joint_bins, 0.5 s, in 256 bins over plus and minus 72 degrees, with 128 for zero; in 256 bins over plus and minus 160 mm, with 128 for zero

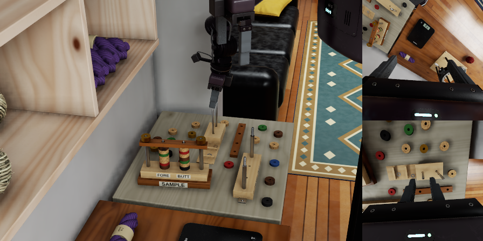R joints -13 67 -14 114 -65 -39 -44, 343 -365 157, 15 -9 -98, -53 -85 0, 30. L joints 148 22 -133 89 -78 52 142, 504 174 586, 0 0 -100, 0 100 0, 110. Torso joints 931. Base. Camera 902 1121 1014, -25 -83 -50, -95 31 -4

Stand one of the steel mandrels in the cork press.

129 126 126 125 132 127 123 70 128 128 128 128 128 128 128 255 128 128 128 128
